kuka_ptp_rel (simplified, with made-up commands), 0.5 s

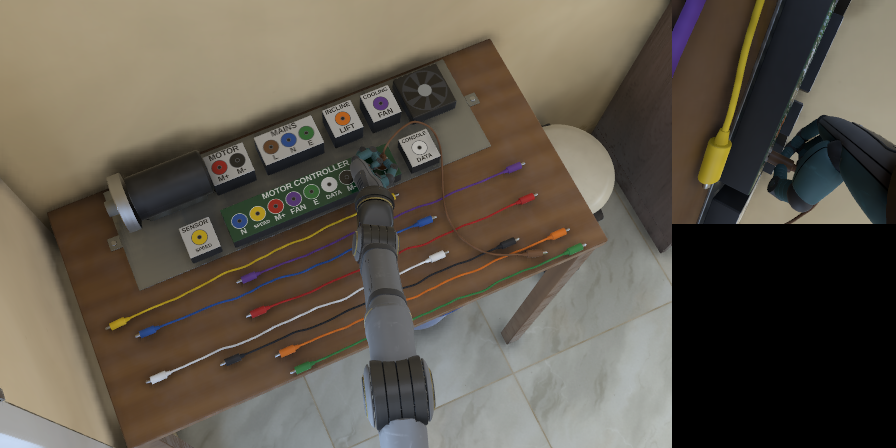R joints 18 63 -3 67 14 -22 -80, 708 -269 48, 40 -81 -43, 91 41 7, 0, tips 14 30 90, 15 48 91, 5 38 53. Torso joints 493. Base. Camera 153 65 1424, 32 -14 -94, -41 -91 -1

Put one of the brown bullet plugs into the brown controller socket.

PTP_REL {A1 0.27, A2 0.67, A3 0.55, A4 -0.19, A5 -0.50, A6 -1.23, A7 0.39}
GRIP(0.0)
